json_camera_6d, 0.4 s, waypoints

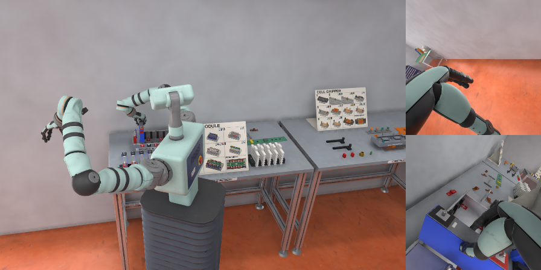R -400 -72 2245, -8 69 72, 98 -7 17, 12, tips 11 23 104, 12 57 105, 5 38 53. L -572 25 1374, -4 85 52, 95 19 -23, 81, tips 13 10 103, 18 -89 104, 3 -90 105. Base. Camera 1287, 4 -85 -52
{"right": {"position": [-0.400, -0.072, 2.245], "rotation": [-0.166, -0.723, 0.671, 0.983, -0.065, 0.173], "gripper": 0.012, "thumb": [0.011, 0.023, 0.104], "index": [0.012, 0.057, 0.105], "middle": [0.005, 0.038, 0.053]}, "left": {"position": [-0.572, 0.025, 1.374], "rotation": [0.297, -0.486, 0.822, 0.954, 0.190, -0.232], "gripper": 0.081, "thumb": [0.013, 0.010, 0.103], "index": [0.018, -0.089, 0.104], "middle": [0.003, -0.090, 0.105]}, "base": [0.000, 0.000, 0.000]}

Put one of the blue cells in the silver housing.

{"right": {"position": [-0.401, -0.065, 2.245], "rotation": [-0.150, -0.710, 0.688, 0.986, -0.051, 0.161], "gripper": 0.000, "thumb": [0.015, 0.041, 0.098], "index": [0.015, 0.039, 0.099], "middle": [0.005, 0.037, 0.054]}, "left": {"position": [-0.572, 0.026, 1.373], "rotation": [0.295, -0.489, 0.821, 0.955, 0.184, -0.234], "gripper": 0.081, "thumb": [0.013, 0.010, 0.103], "index": [0.018, -0.089, 0.104], "middle": [0.003, -0.090, 0.105]}, "base": [0.000, 0.000, 0.001]}
